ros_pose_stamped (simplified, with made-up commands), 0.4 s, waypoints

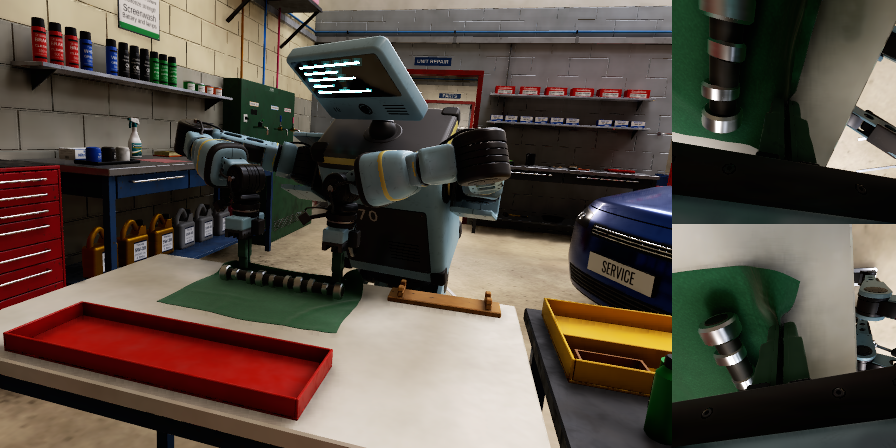R 397 -242 32, -1 0 -100, -99 -13 1, 2. L 365 -4 33, -1 -1 -100, -99 -13 1, 2. Base. Camera 1301 417 354, -89 -41 -19, -43 90 6
right_pose: {position: {x: 0.3969, y: -0.2421, z: 0.0325}, orientation: {x: 0.752, y: -0.659, z: -0.003, w: 0.002}}
right_gripper: {position: 0.0023}
left_pose: {position: {x: 0.3651, y: -0.0037, z: 0.0332}, orientation: {x: 0.752, y: -0.659, z: -0.001, w: 0.006}}
left_gripper: {position: 0.0024}
base: {forward: 0.0000, left: 0.0000, turn_left: 0.000}

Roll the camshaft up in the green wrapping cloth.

right_pose: {position: {x: 0.4436, y: -0.2362, z: 0.0620}, orientation: {x: 0.752, y: -0.659, z: -0.006, w: -0.002}}
right_gripper: {position: 0.0007}
left_pose: {position: {x: 0.4130, y: 0.0028, z: 0.0624}, orientation: {x: 0.752, y: -0.659, z: -0.003, w: 0.007}}
left_gripper: {position: 0.0004}
base: {forward: -0.0001, left: 0.0002, turn_left: 0.000}
